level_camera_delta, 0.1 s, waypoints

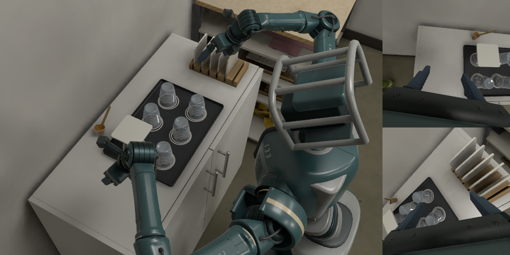R 109 1032 1088, -45 87 19, 76 27 59, 110. L -174 1011 604, -39 87 31, 62 0 78, 76. Base. Camera 2002, 2 80 60, 100 -3 0

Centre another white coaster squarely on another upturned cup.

R531500531516489505500 L500500500500500500500 B499500500
